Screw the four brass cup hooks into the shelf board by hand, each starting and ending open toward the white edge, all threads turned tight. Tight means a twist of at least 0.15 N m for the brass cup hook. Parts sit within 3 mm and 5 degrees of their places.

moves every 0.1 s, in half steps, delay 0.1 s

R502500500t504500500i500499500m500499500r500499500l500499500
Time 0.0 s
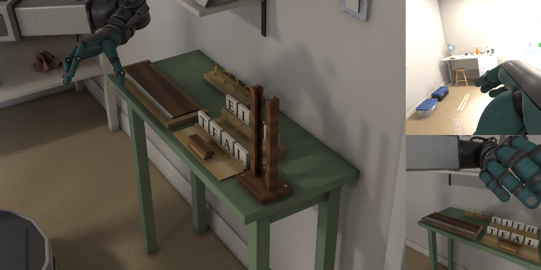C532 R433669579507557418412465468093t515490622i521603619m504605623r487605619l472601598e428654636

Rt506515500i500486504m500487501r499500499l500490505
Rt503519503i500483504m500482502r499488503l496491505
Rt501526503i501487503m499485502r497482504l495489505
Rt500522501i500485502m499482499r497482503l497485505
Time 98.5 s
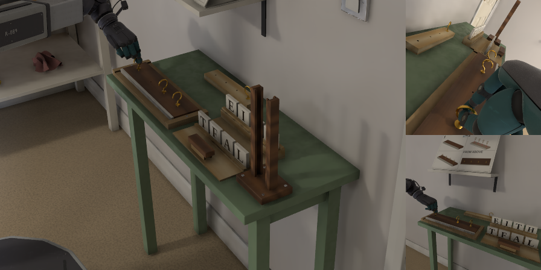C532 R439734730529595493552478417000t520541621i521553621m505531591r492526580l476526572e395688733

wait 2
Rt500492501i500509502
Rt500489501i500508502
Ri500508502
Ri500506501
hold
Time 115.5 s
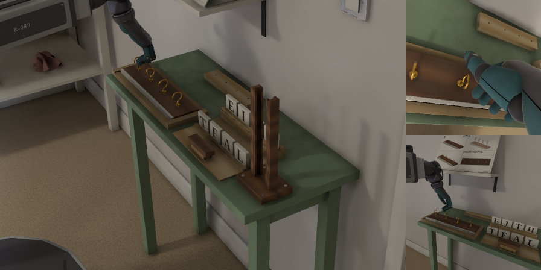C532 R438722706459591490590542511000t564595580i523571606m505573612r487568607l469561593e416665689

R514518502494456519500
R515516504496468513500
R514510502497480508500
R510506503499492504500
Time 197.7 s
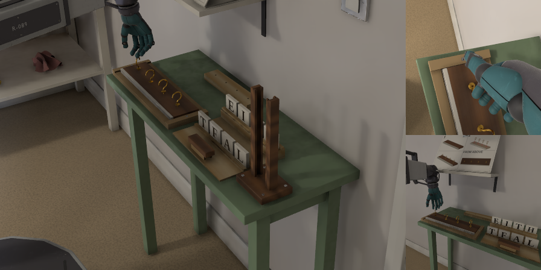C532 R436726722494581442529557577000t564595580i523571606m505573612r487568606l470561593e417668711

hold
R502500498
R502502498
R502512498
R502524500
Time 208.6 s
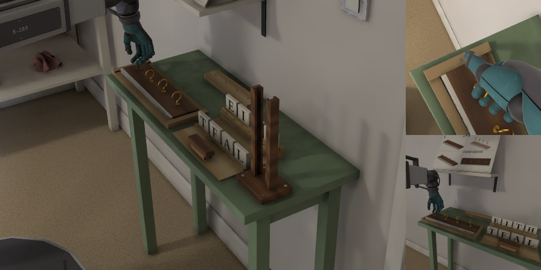C532 R432733725464583458565555553000t564595580i523570606m504573612r487568606l470561593e417673711

R491500523509602505500i499500501
R497498525507602505500m502500500
R503498526507604507500
R509498525505602507500i498500500
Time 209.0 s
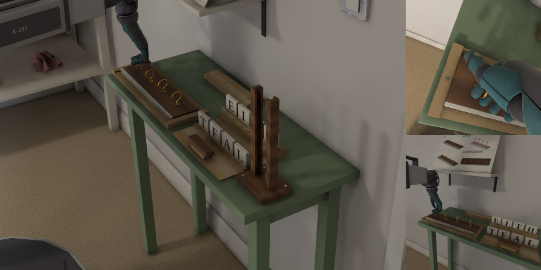C532 R430732732444583500583556497000t564595580i523571607m504573612r487568606l470561593e418673711

R513498525505602507500
R517498522507602507500
R520498518507602507500
R524498511509602507500i499499499m502500499
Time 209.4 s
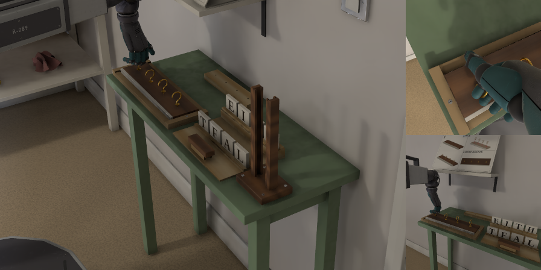C532 R433732739457579544556561444000t564595580i522571606m505573612r487568606l470561593e419673712

R527498507511602505500
R529496502510602503500
R528496496510602503500
R527498493508602501500m501498500
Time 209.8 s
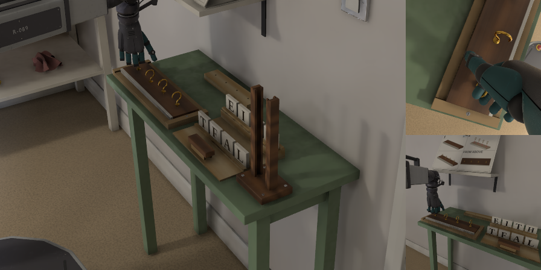C532 R440731741499574567501567426000t564595580i522570606m505574612r487568606l470561593e418673710

R523498489506590501500
R509500495502532500500
R496498502500472500500m501498499
R494488503498464500500i499501501m501498499
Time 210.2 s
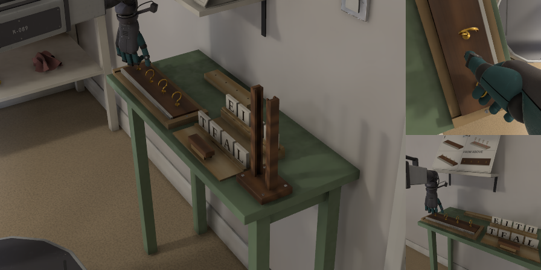C532 R443731740527572564471569434000t564595580i522570605m505574612r487568606l470561593e418673710

R498476500m500498499
R502470500
R502472500500492500500
R492484501496456501500i501500500m499500500
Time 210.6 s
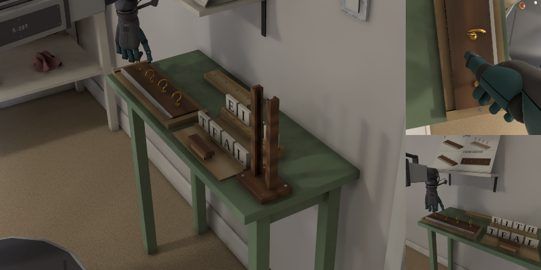C532 R442726741518573566480569430000t564595580i521571606m506572611r487568606l470561593e418669710

R480498503492416499500m499501500
R476502499492398499500
R475502495492394497500
R478502489491394495500
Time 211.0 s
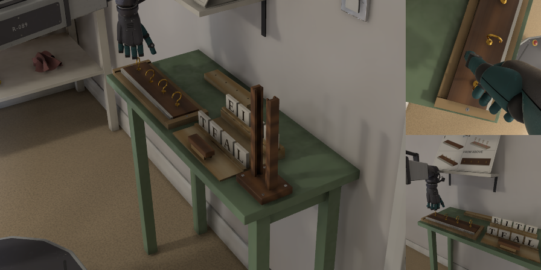C532 R437725741479576561525565428000t564595580i522571606m505572611r487568606l470561593e419668711

R480504484491394493500
R481504480493394493500
R485502478495394493500
R491502475495394493500
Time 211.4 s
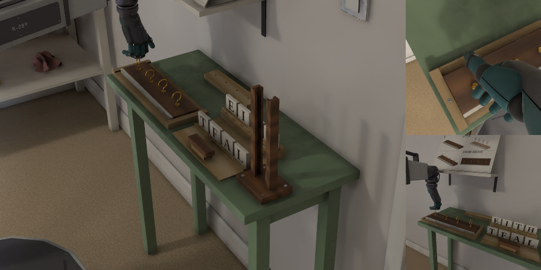C532 R431726736447581525573559465000t564595580i522571606m505573611r487568606l470561593e418668712

R494502472495394493500
R500500472495394495500
R506500471493394495500
R513500472491394495500
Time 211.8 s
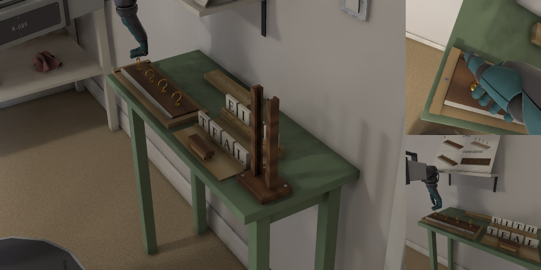C532 R430726729450584478579555527000t564595580i522571606m505573611r487568606l470561593e417668710

R517500476489394495500
R522498481489394495500
R522498485491402495500
R515500490496438497500
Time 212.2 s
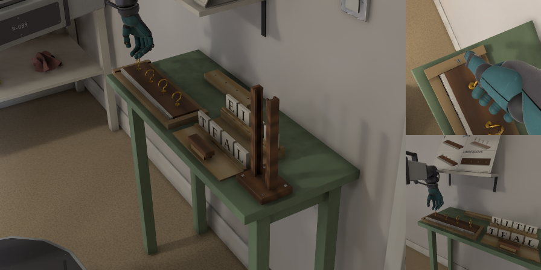C532 R435726723486582444540556573000t564595580i522571606m505573611r487568606l470561593e417668711

hold
hold
hold
R502512498
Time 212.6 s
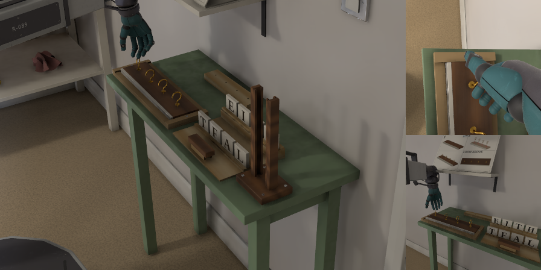C532 R437726722497581442527557578000t564595580i522571606m505573611r487568606l470561593e417668711

R502524498
R502528498
R500524500500506502500
R493516505504542503500
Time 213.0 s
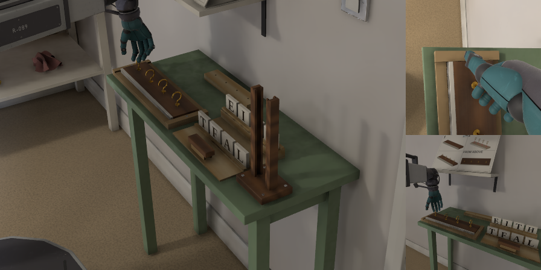C532 R437731722496581442527557578000t564595580i522571606m505573611r487568606l470561593e417673711

R483508510509580505500m500500501
R482502514509598505500
R484500518509602505500m501501501
R489500522509602505500
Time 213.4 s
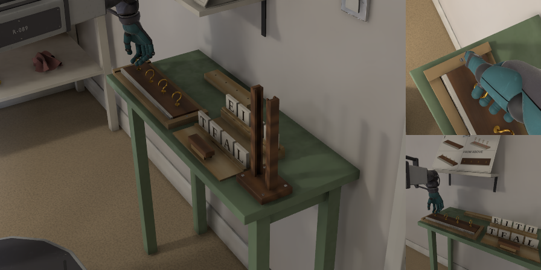C532 R432733725464583458565555553000t564595580i523570606m504573612r487568606l470561593e417674711

R493500523509602505500
R497500525507602505500
R501500526505602507500m502500500
R507500525505602507500
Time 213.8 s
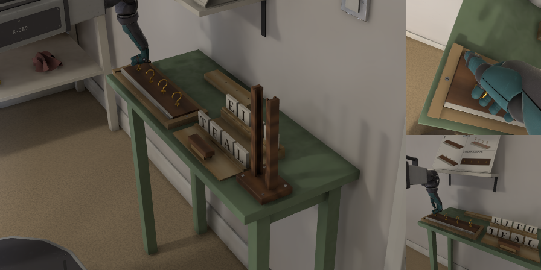C532 R430733732444583500583556497000t564595580i523570606m504573612r487568606l470561593e417673711

R513500525505604507500i499500499m502500500
R517498522507602509500
R520498518507602509500i498501500
R526498513509602507500
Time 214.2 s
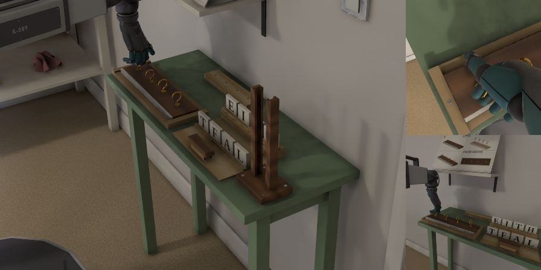C532 R433732739457579544556561443000t564595580i523570605m505573612r487568606l470561593e419673712

R527498509511602505500
R527498503511602505500
R528500498510602503500
R525500493510602501500
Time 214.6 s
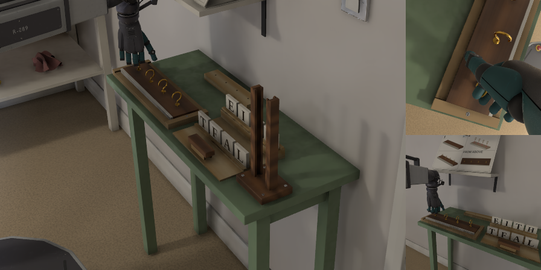C532 R440731741499575566501566425000t564595580i522570605m505574612r487568606l470561593e418673711

R523500491508592501500i499502501m501498499
R510502497504532501500
R496500502500472500500
R494490503500464498500m500497499
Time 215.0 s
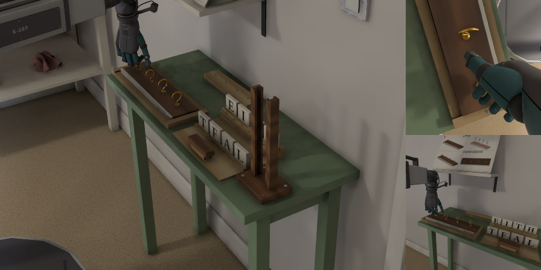C532 R443731740526573564471569434000t564595580i522570606m506574612r487568606l470561593e418673710

R498478500i500502501
R502470498
R500472500500492500500i501499500
R492484501496456501500m500501500
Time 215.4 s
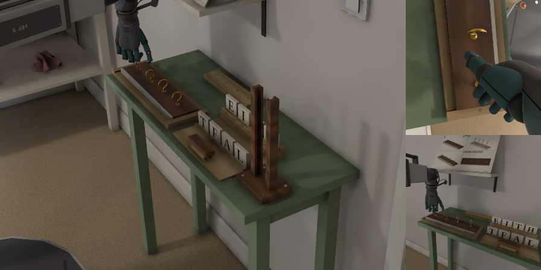C532 R442726741519572566480569430000t564595580i521572607m505571611r487568606l470561593e418669710

R482496502492416501500
R478502501490398499500
R475504497490394497500
R476502489491394495500
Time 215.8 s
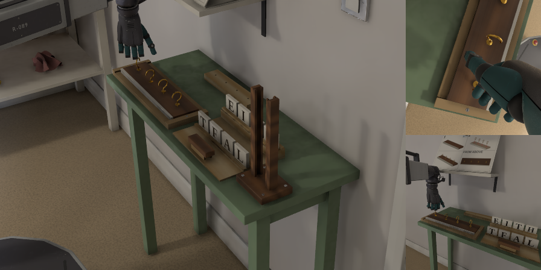C532 R437726741479577561525564428000t564595580i522571606m505572611r487568606l470561593e419668712

R478502485493394493500
R481502480493394493500
R485502476495394493500
R491502473497396492500
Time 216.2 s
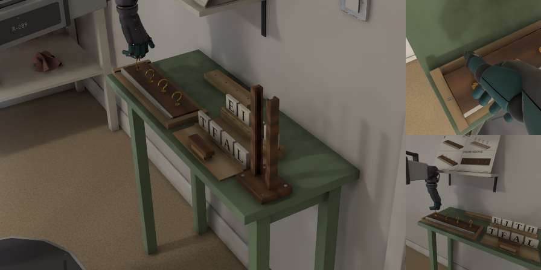C532 R431726736447581524573559465000t564595580i522571606m505573612r487568606l470561593e418668712

R496502472495394493500
R502502471493394495500
R507502473493394495500
R511500474491394495500
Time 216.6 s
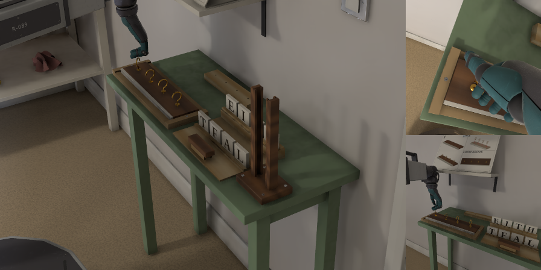C532 R430727729450584478579555527000t564595580i522571606m505572612r487568606l470561593e417669710

R517498476491394495500
R522498479491394495500
R522498483491402495500
R515500490494438497500
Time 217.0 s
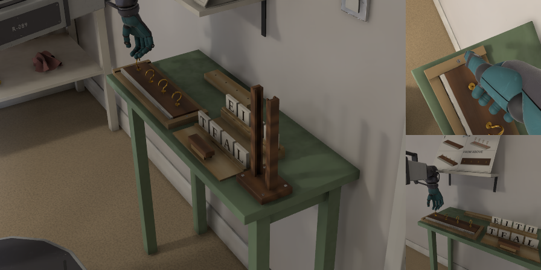C532 R435727723485582445540556573000t564595580i522571606m505572612r487568606l470561593e417668711

hold
hold
hold
R502512500
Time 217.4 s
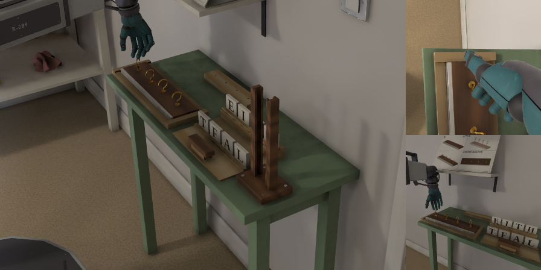C532 R437727722497581442527557578000t564595580i522571606m505572612r487568606l470561593e417669711

R502524500
R502528498
R500524498500506500500
R491518505504542501500
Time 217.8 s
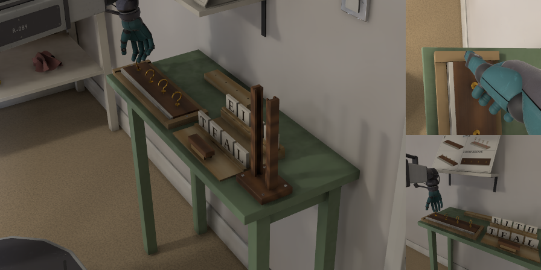C532 R437731722496581442527557577000t564595580i522571606m505572611r487568606l470561593e417673711

R483508510509580505500
R482502514509598507500m500501501
R484500518509602505500m500501501
R489500522509602505500i499500499
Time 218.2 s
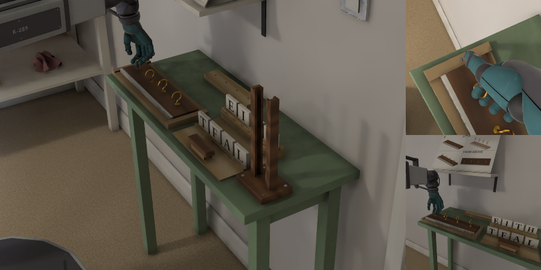C532 R432733725463583458565555553000t564595580i523571606m504573612r487568606l470561593e417674711

R493500523509602505500
R499498524507602505500
R503498526507602505500i499500500
R509498525505602507500
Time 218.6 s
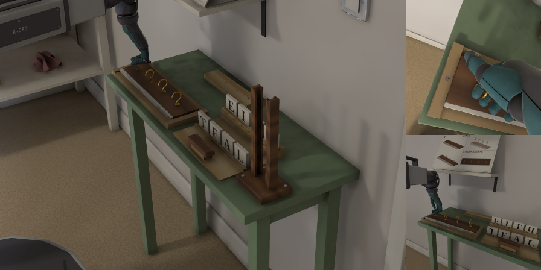C532 R430733732444583500583556497000t564595580i523570605m504573612r487568606l470561593e417674711

R513498525505602507500m501501500
R519498522507602507500
R520498518507604507500m502501500
R524498513509602507500m502500500
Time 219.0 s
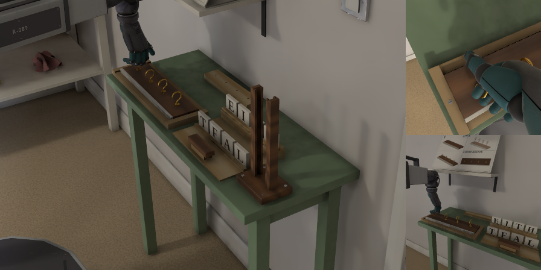C532 R434732739461579548550562439000t564595580i523570606m504574612r487568606l470561593e419674712

R527498507511602505500
R529498502510602503500i498500501
R528498498510602503500
R527498493510602501500m502498500
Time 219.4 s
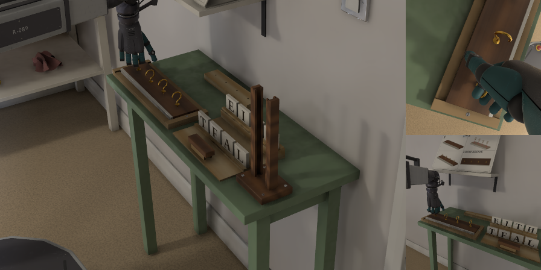C532 R440732741499575567501567425000t564595580i522570606m505574612r487568606l470561593e418674710

R523500491508592501500
R510500497504532499500m502498499
R496498502498472500500m501498499
R494488503498464500500i500501500
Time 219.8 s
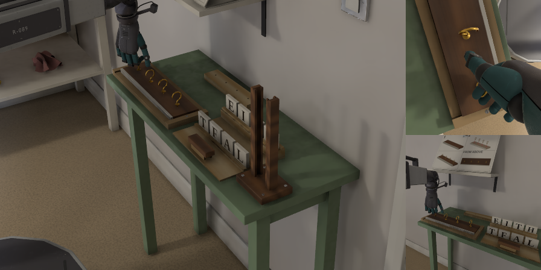C532 R443731740527572564472569434000t564595580i522570606m506574613r487568606l470561593e418674710

R500476500m500498499
R502472498i500500499m500498499
R500474500500492500500m500498499
R492484501496456501500i500499500m499500500
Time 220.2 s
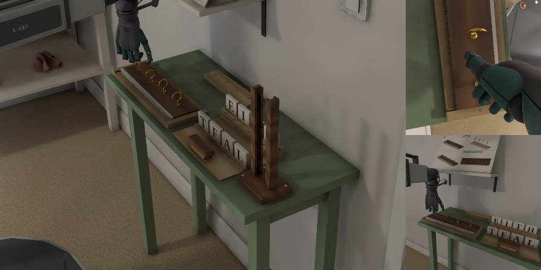C532 R442727741518572566480569430000t564595580i522571606m506572611r487568606l470561593e418669710

R482496502492416499500
R476502501490398497500i501500500
R475504495490394497500m500501500
R476502489491394495500
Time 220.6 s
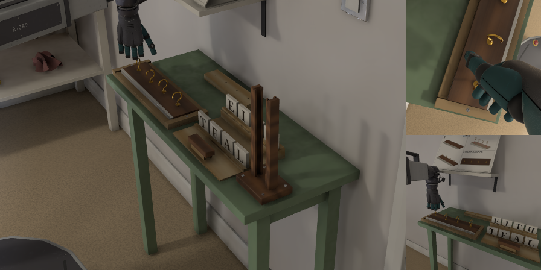C532 R437726741479577561525564428000t564595580i522571606m505572612r487568606l470561593e419669711

R478502485491394495500
R481502480493394493500
R487502477495394493500
R491502473495394493500
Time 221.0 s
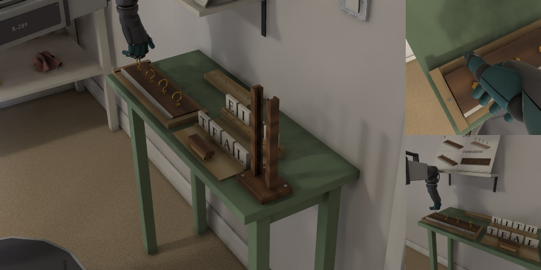C532 R431726736447581525573559466000t564595580i523571606m505573611r487568606l470561593e418669712

R494502472495394495500
R500502472495394495500
R506502471493394495500
R513500472491394495500
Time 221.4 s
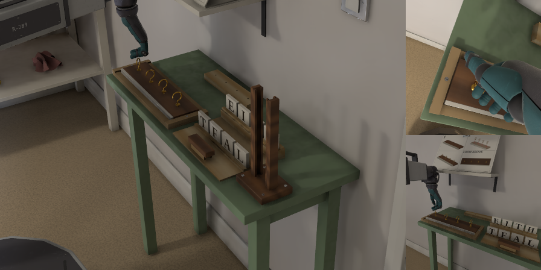C532 R430727729450584478579555527000t564595580i523571606m505573611r487568606l470561593e417669710

R517498478491394495500
R522498481491394495500
R522498483491402495500
R515500490494440497500
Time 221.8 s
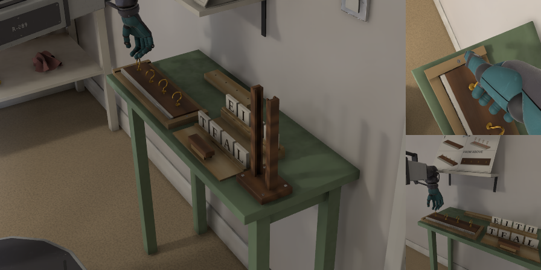C532 R435727723485582445540556573000t564595580i523571606m505573611r487568606l470561593e417669711

R507500495498478498500
hold
hold
R500512500
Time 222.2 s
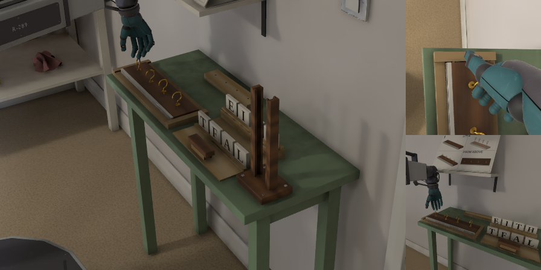C532 R437727722497581442527557578000t564595580i523571606m505573611r487568606l470561593e417669711

R500524500
R502528498
R500526500502506502500
R493518505504542503500
